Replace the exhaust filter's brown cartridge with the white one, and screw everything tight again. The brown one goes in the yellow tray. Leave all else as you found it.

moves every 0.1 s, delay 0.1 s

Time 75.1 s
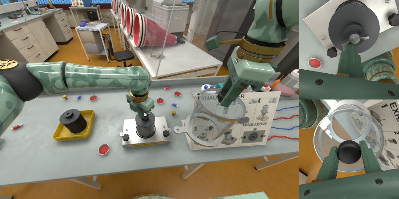C546 R554563305500600500534500594037e620522279 L490612328500600500582500443000e424541300

L512499523500487500500
L523499513500487500500
L528500500501486500500
L522500485501486500500
L514499475501486499500
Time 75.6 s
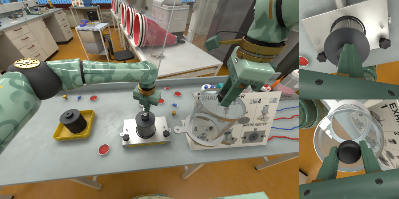C546 R554563305500600500533500594037e620522279 L499612331499600500594501466000e436540301

L499499473500486499500
L487498475500488500500
L488491485500493500500
L495486495
L498489505
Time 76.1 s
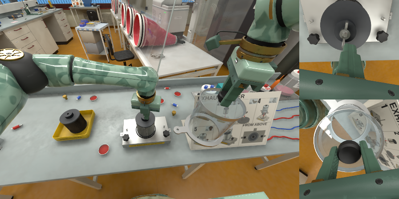C546 R554563305500600500534500594037e620522279 L497609322500600501599500483000e430535300

L496496511499500500540
L495500514
L495500513
L497499507
L499499502
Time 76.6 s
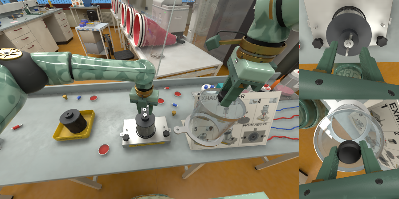C546 R554563305500600500534500594037e620522279 L495608328500600500599500483040e430536300

hold
hold
L500506499
L500512498501501500500
L500514498501502500500
L500512499500503500500
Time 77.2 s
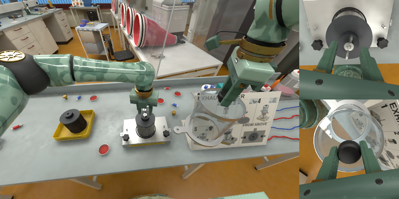C546 R554563305500600500534500594037e620522279 L495611328500600500598500482040e430538300

L500508500500503500500
L500504499500501500467
hold
hold
hold
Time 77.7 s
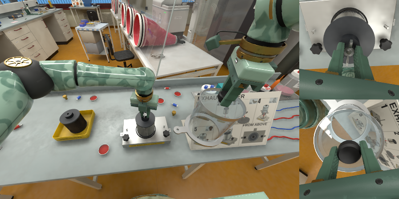C546 R554563305500600500533500594037e620522279 L495615328500600500598500479017e431540300

L500499499501503500500
L500499499500514500500
L500499499500526500500
L500500499500533500500
L500500499500536500500
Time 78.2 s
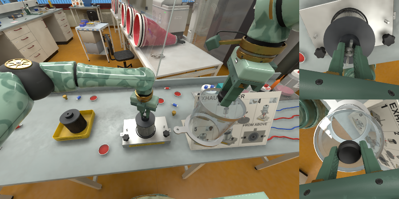C546 R554563305500600500533500594037e620522279 L495615328500600501589500454017e430543300

L500500499500536500500
L500500499500535500500
L500500499500531500500
L500500499500526500500
L501500499500523500500
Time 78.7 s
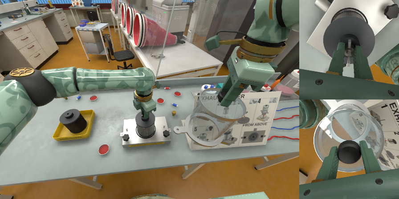C546 R554563305500600500534500594037e620522279 L495615328501600501544500410016e428548300

L500500499500523500500
L500500499500523500500
L500500499500522500500
L500500499500517500500
L500500499500511500500
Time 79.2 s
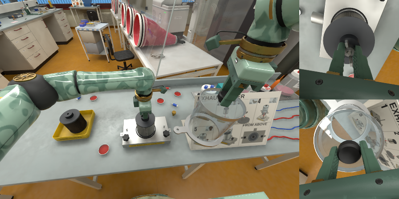C546 R554563305500600500534500594037e620522279 L495615328501600500505500400016e428550300

L500500499500509500500
L500500499500509500500
L500500499500509500500
L500500499500509500500
L500499499500499500500
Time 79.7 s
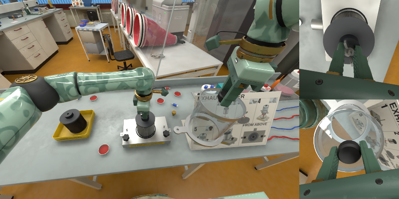C546 R554563305500600500534500594037e620522279 L495615328501600500490500401016e428551299

hold
hold
hold
hold
L500499499500500500524
hold
